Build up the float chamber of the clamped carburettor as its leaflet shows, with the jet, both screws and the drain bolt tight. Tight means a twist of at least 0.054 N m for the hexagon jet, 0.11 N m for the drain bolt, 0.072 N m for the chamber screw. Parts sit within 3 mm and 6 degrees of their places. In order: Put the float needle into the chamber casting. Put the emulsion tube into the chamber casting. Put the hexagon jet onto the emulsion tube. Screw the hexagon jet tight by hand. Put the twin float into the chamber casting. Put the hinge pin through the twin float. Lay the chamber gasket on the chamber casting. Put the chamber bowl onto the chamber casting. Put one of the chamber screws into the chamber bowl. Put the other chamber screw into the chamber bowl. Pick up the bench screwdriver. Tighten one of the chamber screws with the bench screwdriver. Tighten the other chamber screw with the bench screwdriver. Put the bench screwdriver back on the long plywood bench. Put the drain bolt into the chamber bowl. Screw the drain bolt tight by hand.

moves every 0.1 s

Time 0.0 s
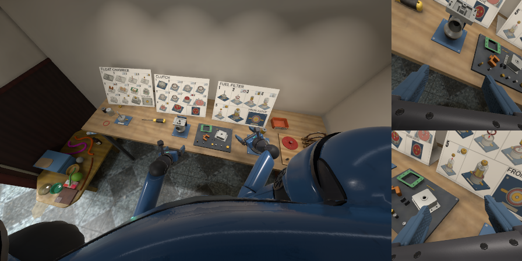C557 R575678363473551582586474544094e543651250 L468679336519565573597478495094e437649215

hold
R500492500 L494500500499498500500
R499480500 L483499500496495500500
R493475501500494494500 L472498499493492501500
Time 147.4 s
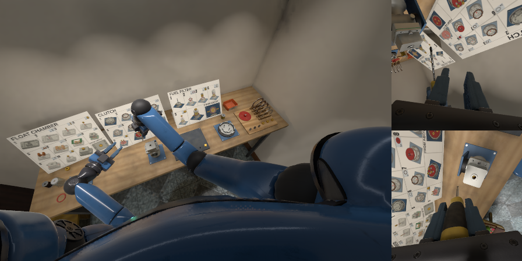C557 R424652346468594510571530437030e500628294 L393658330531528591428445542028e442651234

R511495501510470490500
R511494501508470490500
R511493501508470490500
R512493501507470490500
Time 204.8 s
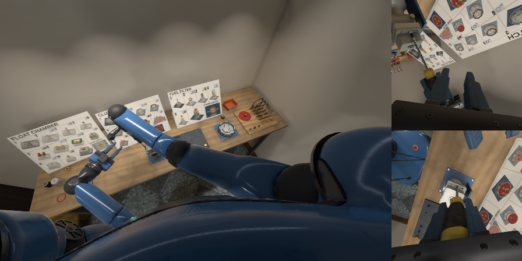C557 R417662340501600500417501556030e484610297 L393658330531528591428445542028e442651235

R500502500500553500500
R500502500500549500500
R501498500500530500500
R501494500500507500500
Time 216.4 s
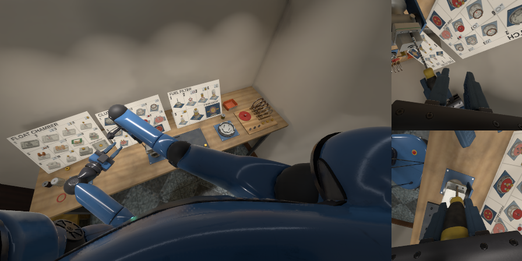C557 R417662340501600500430500571030e484611297 L393658330531528591428445542028e442651235

R500502499500552500500
R500502499500549500500
R500498500500531500500
R500494500500508500500
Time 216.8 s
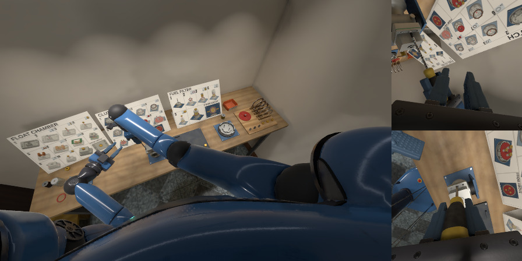C557 R417662340501600500478500597030e484611297 L393658330531528591428445542028e442651234

R500493500500480500500
R500496499500459500500
R501499499500450500500
R501500500500449500500
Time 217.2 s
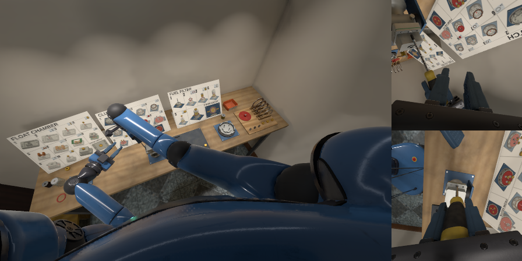C557 R418661340501600500426500567030e484611297 L393658330531528591428445542028e442651235

R500500500500449500500
R500499500500449500500
R500499500500449500500
R500500500500452499500
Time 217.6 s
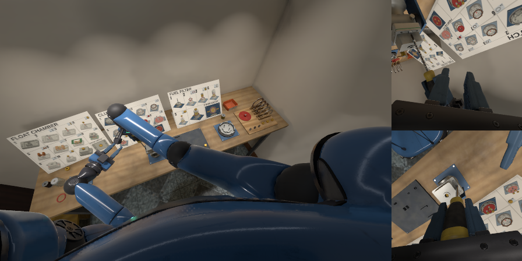C557 R418661340501600500400501497030e484611297 L393658330531528591428445542028e442651234

R500500500500470499500
hold
hold
R501499500500500500500
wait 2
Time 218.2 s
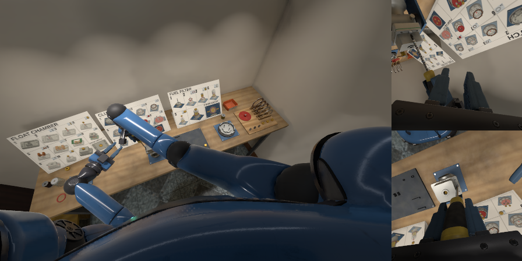C557 R418661340501600501402501479030e484610297 L393658330531528591428445542028e442651234

R500502500500500501500
R500504500
R500505500
R500504499500502500500
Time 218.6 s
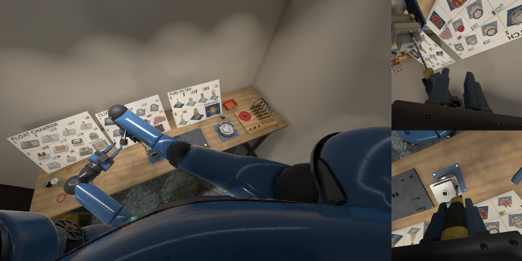C557 R417662340500600501402501480030e484611297 L393658330531528591428445542028e442651235

R500502499500515500500
R500502499500526500500
R500502500500520500500
hold
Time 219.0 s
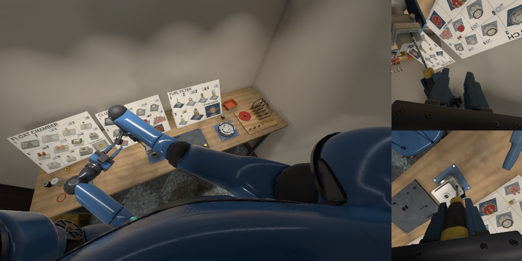C557 R417662340501600501400501506030e484611297 L393658330531528591428445542028e442651235

hold
hold
R500502500500514500500
R500502500500528500500
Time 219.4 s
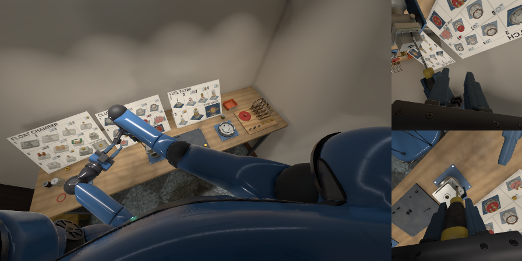C557 R417662340501600501402501520030e484611297 L393658330531528591428445542028e442651235

R501502500500533500500
R501502500500533501500
R500502500500533500500
R500502500500533500500
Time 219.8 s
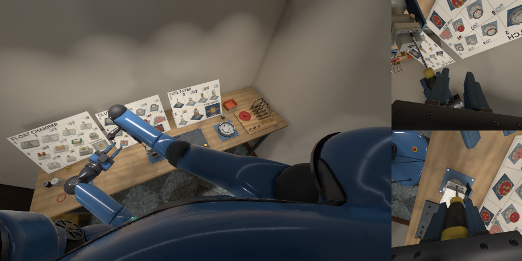C557 R417662340501600500423501563030e484610297 L393658330531528591428445542028e442651235

R500502500500534500500
R500502500500532500500
R500502500500521500500
hold
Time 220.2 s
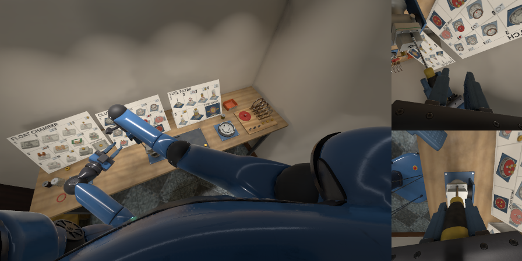C557 R417662340501600500449501586030e484610297 L393658330531528591428445542028e442651235

hold
hold
R501491500
R501479500500501501500
R499464500500497502500
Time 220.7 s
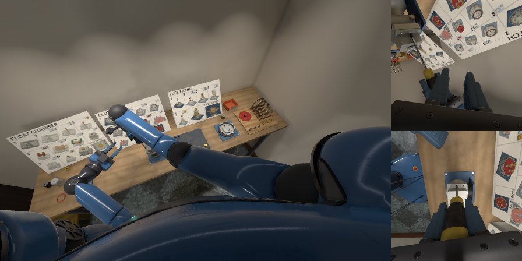C557 R419662339501600500450501586030e486612296 L393659329531529591428445542028e443651234

R497452501501492503500
R500480499501482505500
R497500501502473508500
R495509504504469509500
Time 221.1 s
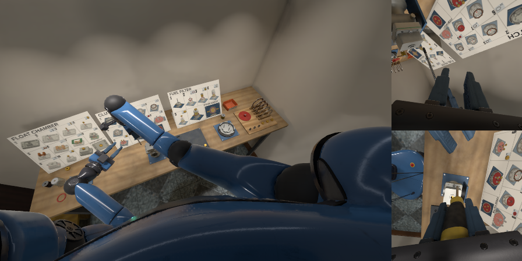C557 R416650341492600501430493571030e485612298 L393658330531528591428445542028e441651235

R494510505505469509500
R495509504506470509500
R497507502507470509500
R498505501508470509500
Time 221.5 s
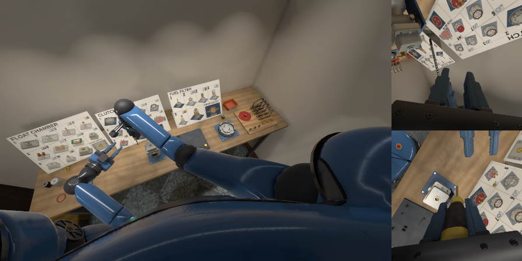C557 R414654342477597503407477530030e491618296 L393659330531528591428445542028e442651234

R498504501510470509500
R497503501511471508500
R497502502512471508500
R498501502513472508500
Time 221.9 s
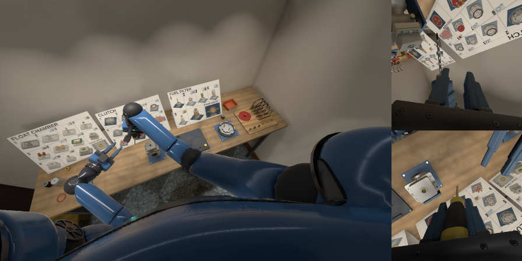C557 R413656343463593505408465483030e496624295 L393658330531528591428445542028e442651235

R499501502514472508500
R499500501515473508500
R500498500516474508500
R501497500516476507500
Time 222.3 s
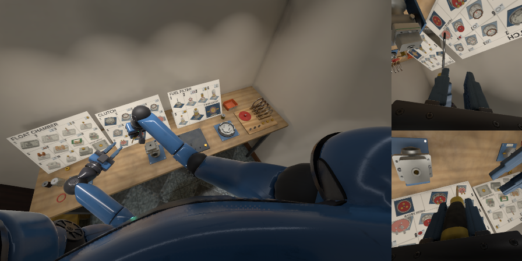C557 R412656344450586507429464440030e502630292 L393659330531528591428445542028e442651234

R501497500515478506500 L502499500
R501498500512483505500 L511500505500503500500
R500499500508489504500 L521500511500506500500
R500499500504495502500 L525502517500507500500
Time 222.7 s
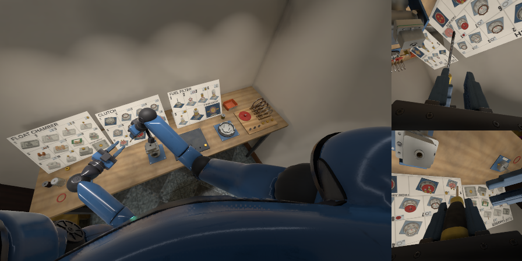C557 R413655344441581509450472418030e506633291 L398658332535528589430445545028e442651234

L524503520500506500500
L519505522
R500499500500500500500 L514507522500501500497
L510507520
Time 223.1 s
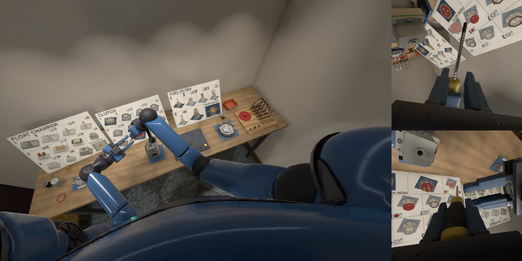C557 R413655344441580509451473417030e506633290 L406660340540528587432445549028e440651236

L507505516500500500472
L504502509
hold
hold
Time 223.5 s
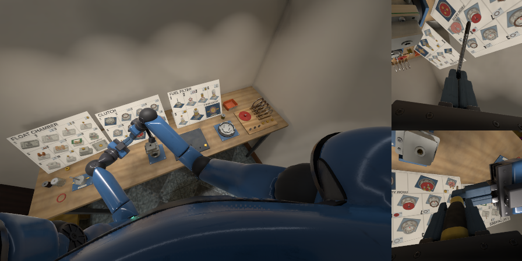C557 R413655344441580509451473417030e506633290 L408662346541528587433445550006e439651237

hold
hold
hold
R501501499500499500524
hold
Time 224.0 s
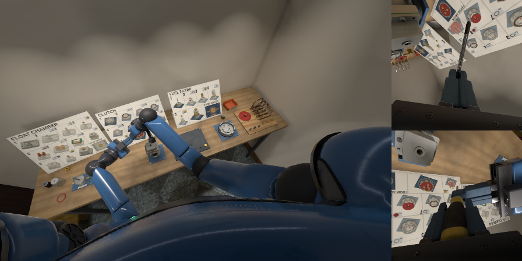C557 R412655344440580509451473417030e506633290 L408662346540529587433445549005e439651237

hold
hold
R500499500
hold
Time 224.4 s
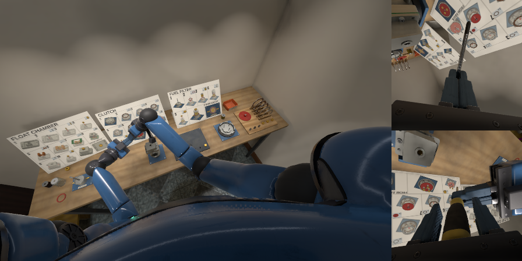C557 R413655344441580508452473417054e506633290 L408662346540528587432445549005e439651237

R501498500
R507490499
R515480498
R523470497
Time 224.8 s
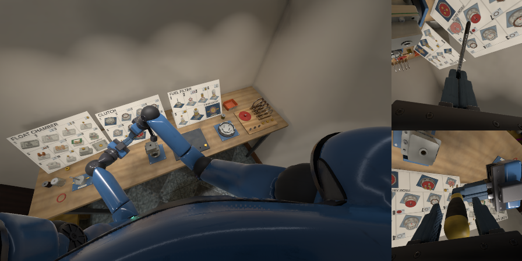C557 R417649343441580509452473417054e507634290 L408662346540528587432445549005e440651237

R529464497500501499500
R535467500501503499500
R541476506503505499500
R546489513505507498500
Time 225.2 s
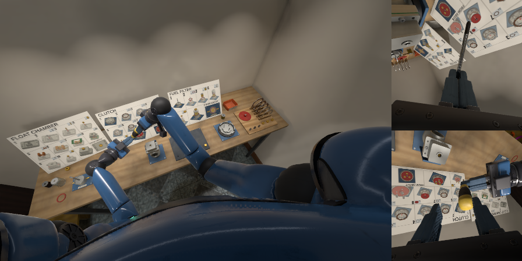C557 R433636345442580515447476419054e512636291 L408662346540528587433445549005e439651237

R550498517506510497500 L500501500499500501500
R553502516507511497500 L501506501495503505500
R554501514507512497500 L501510501489506510500
R555500511507512497500 L498515500483507516500
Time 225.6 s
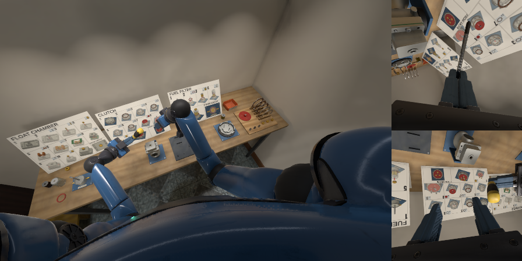C557 R456637351449580532433487427054e522642286 L408666347541543580442445559005e437651239

R555499508506512497500 L493518497478507520500
R555498505506512497500 L485516495475505521500
R554496502506513497500 L478511492474502522500
R553495499506513497500 L471502489474497522500
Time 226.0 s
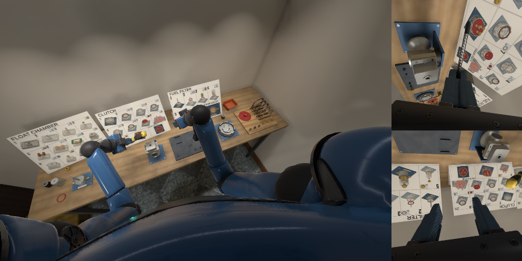C557 R480635352459578548420495440054e533647279 L401672344525580555462456581005e432649248

R550495496505512497500 L466494486474493522500
R540496496504509497500 L463485483475489522500
R528497497503507498500 L464484482477487520500
R515498498 L469506486483490511500
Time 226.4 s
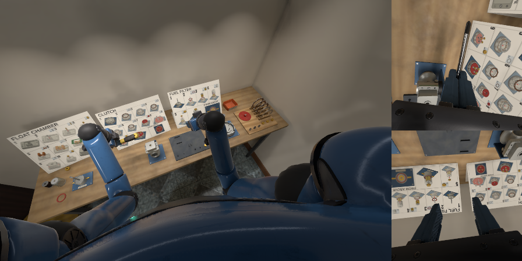C557 R495634351468576556414501450054e539649272 L385667337491596525459474587005e427646260

L474533491489495503500
L476547493493499499500
L478549493495500498500
L479549493495500497500
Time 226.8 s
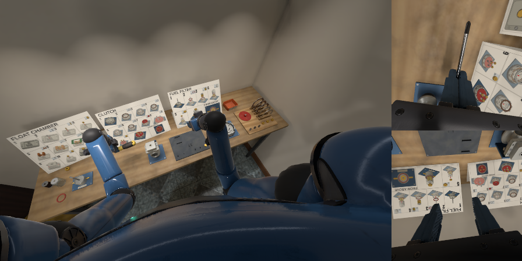C557 R496633351468576556413501450054e539649272 L375688334493599513457485589005e424645261

L480549494495500497500
L481548494495500497500
L481548494495500497500
L481545495496500497500
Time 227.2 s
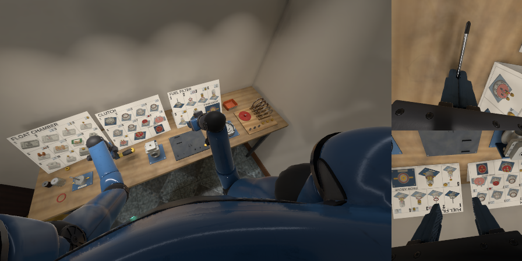C557 R496633351468576556413501450054e539649272 L366709331498600504456495590005e418642266

L482542495497500497500
L486532496497500498500
L491521497498500499500
L496510499
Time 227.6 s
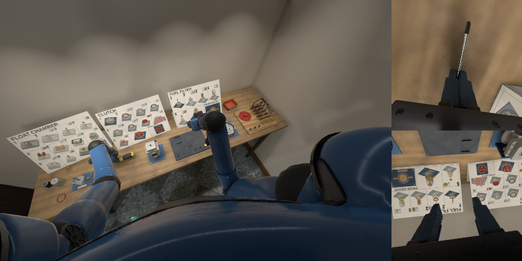C557 R496634351468576556413501450054e539649272 L361722329501600499456501590005e410636272

L500503499
L501499500
hold
L500500500
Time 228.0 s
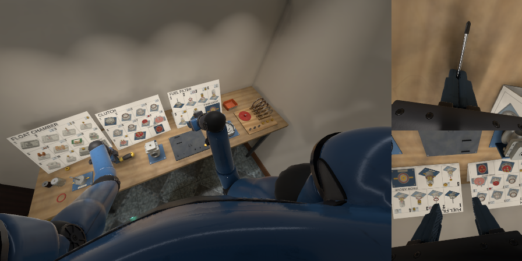C557 R496633351468576556413501450054e539649272 L361722330500600500456500590005e409636272

R500500500 L500505500
L500509500
L500509500
L500506500
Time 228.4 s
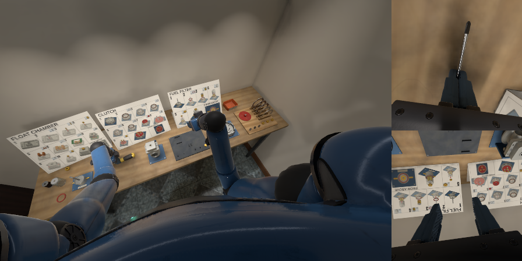C557 R496634351468576556413501450054e539649272 L361726330500600500456500590005e408635274

hold
hold
L501499500500500500521
hold
L500500500
